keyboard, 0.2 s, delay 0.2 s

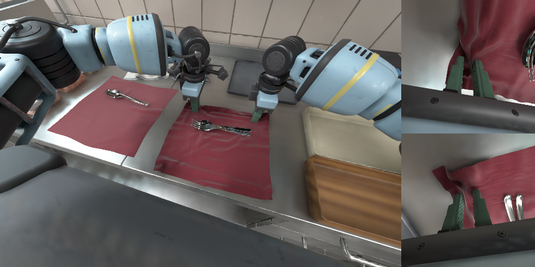R 191 379 346, -1 100 1, -23 1 -97, 16. L -18 379 393, 0 100 0, -24 0 -97, 15. Base. Head 17 54. Camera 392, 0 81 58, 100 0 0

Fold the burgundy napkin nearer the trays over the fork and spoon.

R> w1 x6 L> x5
